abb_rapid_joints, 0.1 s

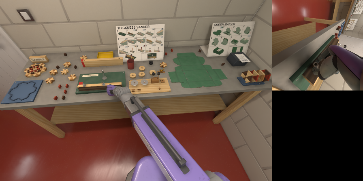R joints -49 78 67 16 -27 -101, 517 533 45, 82 18 -55, -38 88 -28, 0, tips 14 32 122, 16 61 122, 7 33 76, -8 29 69, -17 31 61. Torso joints 649. Base. Camera 26 198 780, 57 20 -80, 33 -94 0
MoveAbsJ [-49.0,78.4,66.7,15.7,-26.8,-101.5], vmax, fine, tool0;
g_MoveTo 0.0;
Set_thumb [14.2,32.3,121.6];
Set_index [16.3,60.6,122.0];
Set_middle [6.6,33.4,76.2];
Set_ring [-7.9,29.0,68.8];
Set_little [-17.0,30.9,61.0];
Set_torso [648.7];
Set_base [0.0,0.0,0.0];

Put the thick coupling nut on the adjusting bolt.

MoveAbsJ [-48.8,78.5,70.4,15.8,-26.9,-101.6], vmax, fine, tool0;
Set_thumb [16.4,38.8,119.7];
Set_index [16.7,54.7,120.3];
Set_middle [6.6,33.3,76.0];
Set_ring [-8.1,29.0,67.6];
Set_little [-16.4,31.0,61.4];
Set_base [0.0,-0.3,0.0];
